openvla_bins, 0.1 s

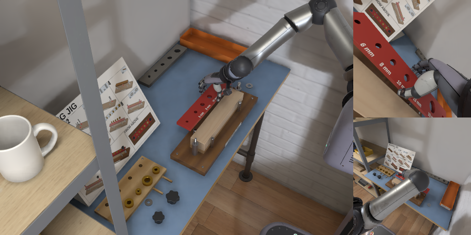R 123 -82 1422, -1 67 74, -84 -41 36, 51, tips 13 6 105, 17 70 105, 3 70 105, -11 70 102. Base. Camera 1113, 0 -67 -74

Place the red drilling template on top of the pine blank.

132 135 119 128 127 128 116 128 128 128 128 128 128 128 128 128 128 128 128 128 128 128
